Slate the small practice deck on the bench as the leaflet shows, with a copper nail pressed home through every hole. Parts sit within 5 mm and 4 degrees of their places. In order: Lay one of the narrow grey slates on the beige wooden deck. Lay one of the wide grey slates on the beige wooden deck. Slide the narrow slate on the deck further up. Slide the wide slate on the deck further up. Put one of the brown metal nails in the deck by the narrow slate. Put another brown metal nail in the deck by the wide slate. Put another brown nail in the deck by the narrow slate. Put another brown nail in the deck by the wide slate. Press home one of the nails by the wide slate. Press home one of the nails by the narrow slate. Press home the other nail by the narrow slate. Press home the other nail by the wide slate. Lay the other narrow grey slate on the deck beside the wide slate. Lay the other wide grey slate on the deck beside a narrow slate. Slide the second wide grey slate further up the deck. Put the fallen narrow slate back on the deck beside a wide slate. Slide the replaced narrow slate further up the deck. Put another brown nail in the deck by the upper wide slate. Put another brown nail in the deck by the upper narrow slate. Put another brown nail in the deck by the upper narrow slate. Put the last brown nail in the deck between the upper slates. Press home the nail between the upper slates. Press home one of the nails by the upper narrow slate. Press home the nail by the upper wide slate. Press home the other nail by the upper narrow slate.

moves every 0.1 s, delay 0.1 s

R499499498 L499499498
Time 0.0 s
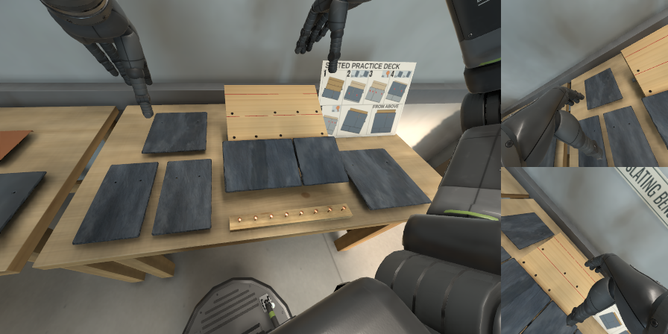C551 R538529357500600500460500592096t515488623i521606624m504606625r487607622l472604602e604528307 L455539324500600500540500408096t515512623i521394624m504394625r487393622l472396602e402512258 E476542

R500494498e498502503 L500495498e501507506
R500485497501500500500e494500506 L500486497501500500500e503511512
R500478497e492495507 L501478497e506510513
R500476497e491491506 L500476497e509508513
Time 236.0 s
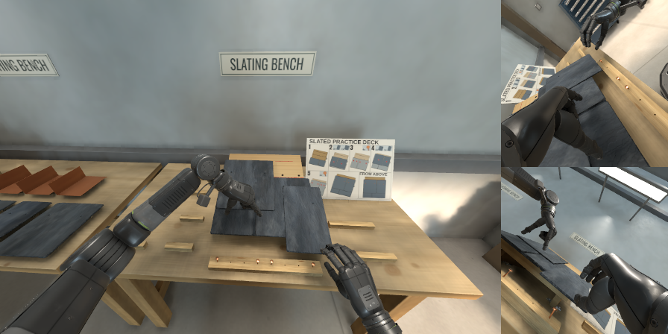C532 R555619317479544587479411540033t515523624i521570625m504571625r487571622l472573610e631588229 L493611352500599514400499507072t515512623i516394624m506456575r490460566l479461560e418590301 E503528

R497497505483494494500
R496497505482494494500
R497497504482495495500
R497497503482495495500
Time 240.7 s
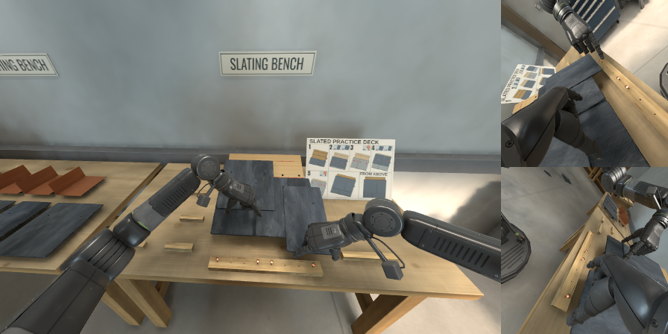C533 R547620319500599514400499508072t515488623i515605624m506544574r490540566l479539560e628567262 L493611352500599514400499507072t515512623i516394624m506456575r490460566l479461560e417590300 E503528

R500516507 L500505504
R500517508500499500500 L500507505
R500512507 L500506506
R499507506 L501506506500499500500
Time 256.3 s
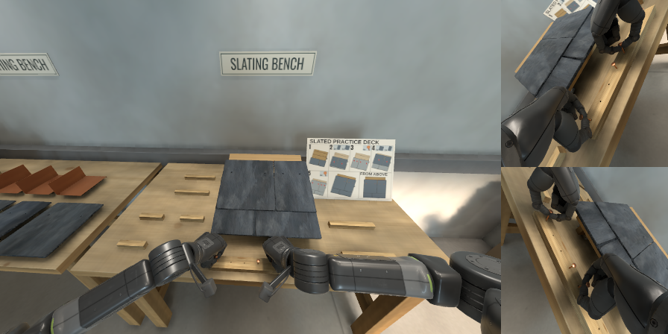C533 R518637324505599516451489586000t518537606i519551608m506543568r491541561l479540555e606584284 L472637327497599517442512419000t518463607i519449608m507457569r490459561l479460555e391610263 E503528

hold
R500498500 L500499500
hold
R501497500 L500497500
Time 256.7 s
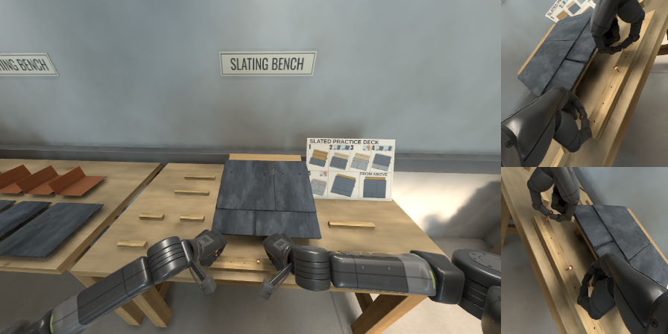C533 R518634324505599515451489586000t517537606i519551608m506543568r491541561l479540555e606583284 L472635327497599517442512419000t518463607i519449608m507457569r490459561l479460555e391609264 E503528

R503485501e503489502 L501485501
R505471505e504480504 L501470504t500497498i500502499m500500499r500500499
R508459512501500500500e507474503 L502459511
R510456519502500500500e507474502 L503456519501500501500
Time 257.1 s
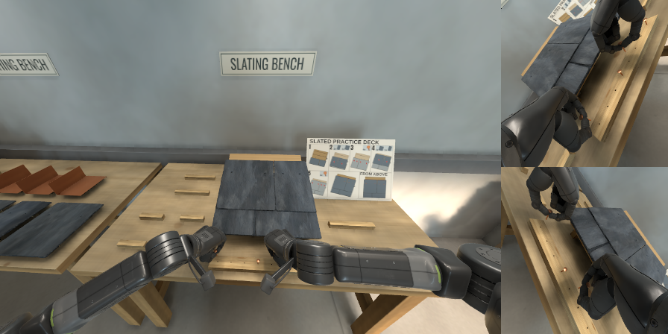C533 R519626326505599516451489586000t517537606i519551608m506543568r491541561l479540555e608576285 L472626329497599517442512419000t518463606i519449608m507457568r490459561l479460555e392606270 E503528

R511463532504500500500e505478502 L504463531503500501500
R511473542506500500500e502485502 L505473542505500501500
R512479549507500500500e500489502 L505478549506499501500
R512481549507500500500e498491503 L505481549507499502500
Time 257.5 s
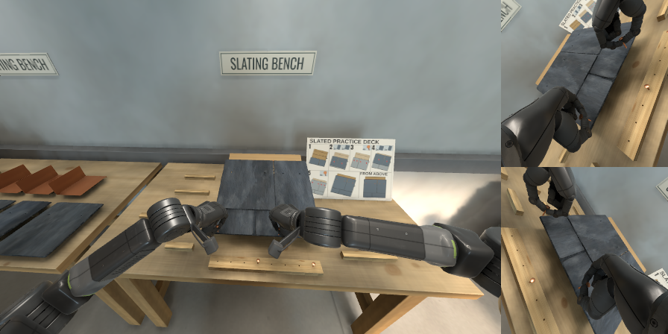C533 R524612341505597522451483586000t517537606i519551608m506543568r491541561l479540555e609568286 L473612344496598522442515420000t517463606i519449608m507457568r490459561l479460555e399601283 E503528

R511481549507500500500e495492505 L505482549507500502500
R511481549508500499500e493493507 L504481550507500502500
R511482549508500499500e493494507 L504481550507499501500
R511482549508500500500e490495509 L505482550507499501500
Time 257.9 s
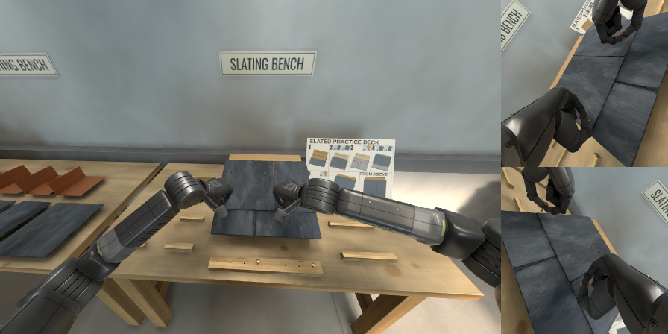C533 R529605363506595532451475583000t517537606i519551608m506543568r491541561l479540555e606565289 L475604365493595530442520421000t517463606i519449608m507457568r490459561l479460555e408596292 E503528

R512481549508500500500e489493509 L505482550507500502500
R512481548508500500500 L504482550507500502500
R510484546507500500500t501503499r499501499 L504484547507499501500
R508488543506500500500 L504488543506499501500
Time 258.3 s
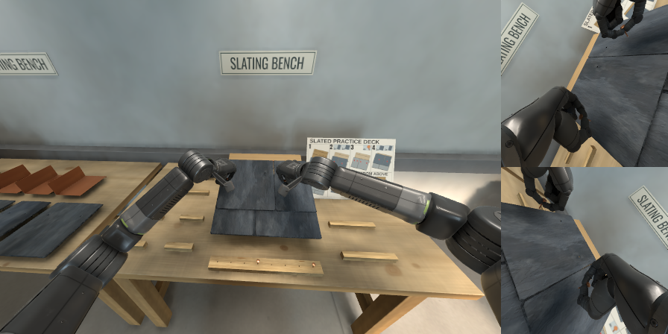C533 R533597384506591541451467580000t517537606i519551608m506543568r491541561l479540555e601563292 L477597387491592538442526423000t517463606i519449608m507457568r490459561l479460555e418589301 E503528

R506494538 L502495537504500501500
R503500531 L501501531
R501506520 L500507520
R500509510 L500509510
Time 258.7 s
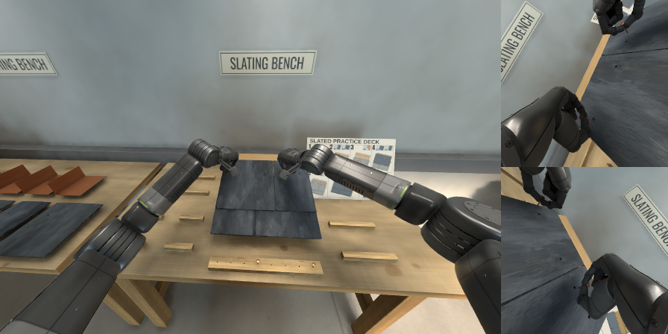C533 R536595398506589545450464579000t518537606i519551608m506543568r490541561l479541555e594562296 L478595401490591541442528424000t517463606i519449608m507457568r490459561l479460555e424585304 E503528

R500507503501501500500 L500506504
L500502500
L500499498501500500500
hold
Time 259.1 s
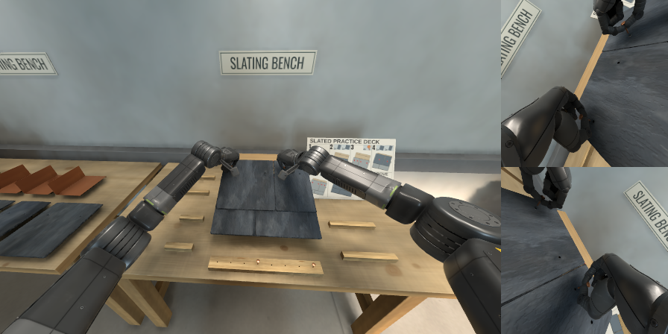C533 R536598401506589545451463579000t518537606i519551608m506543568r490541561l479541555e592564297 L478598404490590542442529424000t517463606i519449608m507457568r490459561l479460555e426585305 E503528

L500499499
hold
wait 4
R499499498 L500500499
R499500498 L500501500
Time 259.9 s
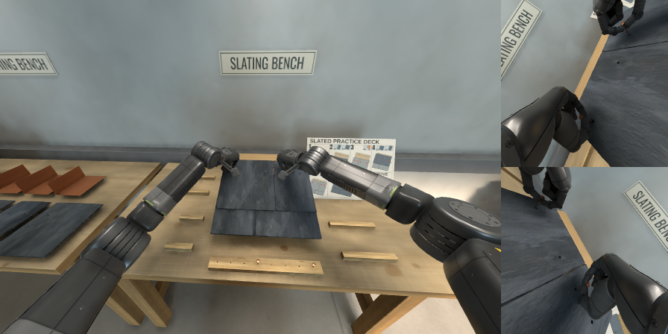C533 R536598401506589545451463579000t518537606i519551608m506543568r490541561l479541555e592564297 L478598404490590542442529424000t517463606i519449608m507457568r490459561l479460555e426585305 E503528

R500501498 L500502500
R500502499 L499502500
R500503500 L499503500
R499504501 L499504501
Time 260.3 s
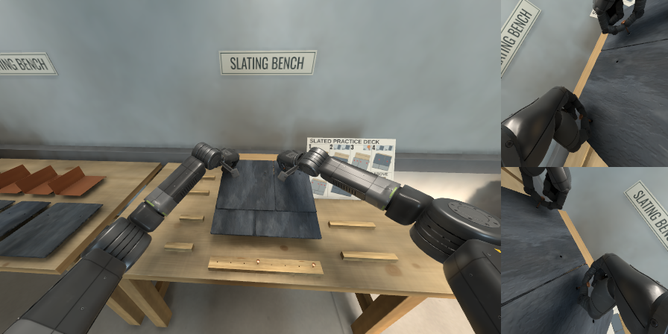C533 R536599401506589545451463579000t518537606i519551608m506543568r490541561l479541555e592564297 L478600405490590542442529424000t517463606i519449608m507457568r490459561l479460555e427585305 E503528

R500506501 L500505501
R500507501 L500506501
R501506501 L499505501
R500504501t500502499i500498499 L499503501t501498499
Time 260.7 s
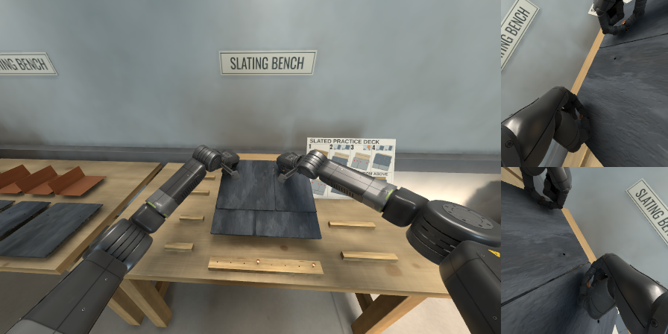C533 R536602402506589545451463579000t518537606i519551608m506543568r490541561l479541555e591566297 L478603405490590542442529424000t517463606i519449608m507457568r490459561l479460555e427586304 E503528

Rt500501500i500499500 Lt500499500i500501500
Rt500499500i500501500 Lt500501500i500499500
Rt500498500 Lt500501500i500498500
Rt500498500i500502500 Lt500502499i500497500
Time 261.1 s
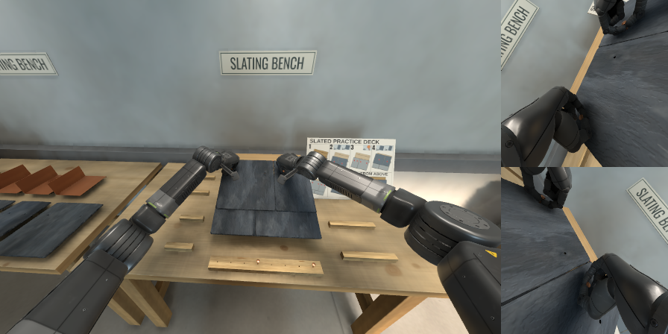C533 R536603403506589545451463579000t518537606i519552608m506543568r490541561l479541555e591567298 L478603406490590542442529424000t517464606i519448608m507457568r490459561l479460555e427587304 E503528

Rt500497500i499503500 L500499499t500503500
Rt500494500i499508500m500500501r500500501l500500501 Lt500506500i499492501m500500501r500500501l500500501
Rt500491502i499509500m500500502r500500502l500499502 Lt500505501i498488500m500500502r500500502l500500502
Rt500491502m500500502l500498503 Lt500502500i498488500r500500503l500501503
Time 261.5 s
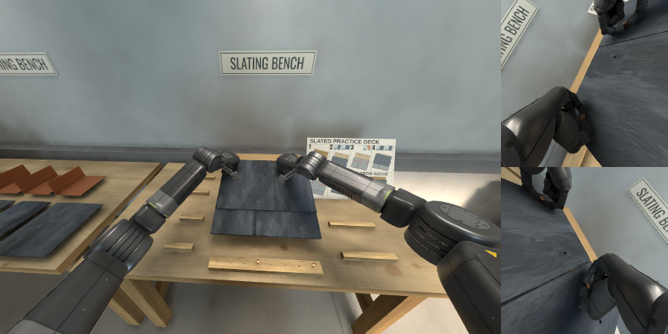C533 R536603403506589545451463579003t518533606i518557608m506543569r490541561l478540555e591567298 L478603406490590542442529424003t517468606i519443608m507457568r490459561l479460555e427587304 E503528

Rt500493501m500500502r500500502 Lt500499500i498492499m500500505
Rm500500502r500500502l500500502 Li499500500r500500502l500500502
R500499499m500500502r500500502l501500502 L500498499i500503500r500500502l500500502
Rt500495500i500503500m500500502r500500502 L500497499t500502500i500501500
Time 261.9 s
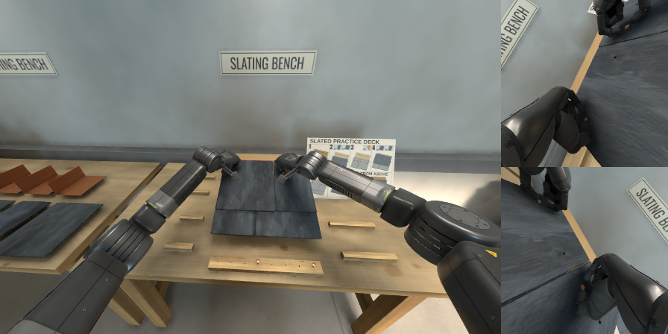C533 R536603403506589545451463579012t517526606i518562608m506543572r490541564l478539558e591566298 L478603406490590542442529424008t517469606i517435608m507457573r490459564l478461558e427587304 E503528

Rm500500502 Lr500501502
R501498498r500499501 L499497498t500502500
R505494496t499499500r500499501 L496494497
R508489494e508492497 L492490495
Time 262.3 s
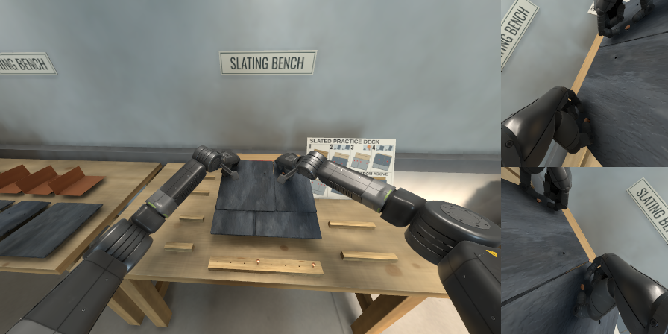C533 R536603402506589545451463579017t517522606i518565608m506543574r490541566l479539560e591566298 L478603406490590542442529424010t517471606i517435608m507457574r490460566l478461560e427587304 E503528

R508485489t500504500 L494485488
R505485482t500506499 L499486480499500500500
R506494470498500500500t501506500 L508496469498500499500
R508505460496500500500 L517506460496500499500
